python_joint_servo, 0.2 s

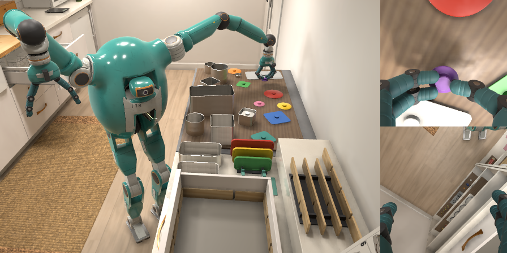R joints 2 146 9 81 -34 93 93, 384 -420 1239, 0 0 -100, 0 100 0, 126, tips 0 -75 146, 12 74 147, -12 74 147. L joints 92 117 -132 61 -47 62 -161, 157 787 910, -1 0 -100, -28 -96 0, 13, tips 0 16 129, 12 -14 131, -12 -14 131. Torso joints 473. Base. Camera 1371 -535 1731, -70 45 -55, 55 83 -3
right.servo_j([0.027, 2.555, 0.155, 1.411, -0.600, 1.626, 1.617])
right.gripper.move(0.126)
right.move_thumb(0.000, -0.075, 0.146)
right.move_index(0.012, 0.074, 0.147)
right.move_middle(-0.012, 0.074, 0.147)
left.servo_j([1.613, 2.041, -2.303, 1.066, -0.817, 1.087, -2.809])
left.gripper.move(0.013)
left.move_thumb(0.000, 0.016, 0.129)
left.move_index(0.012, -0.014, 0.131)
left.move_middle(-0.012, -0.014, 0.131)
torso.move(0.473)
base.move(0.000, 0.000, 0.000)

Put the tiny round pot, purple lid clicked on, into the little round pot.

left.servo_j([1.582, 2.042, -2.148, 1.153, -0.938, 1.121, -2.666])
left.gripper.move(0.000)
left.move_thumb(0.000, 0.007, 0.124)
left.move_index(0.012, -0.005, 0.126)
left.move_middle(-0.012, -0.006, 0.127)
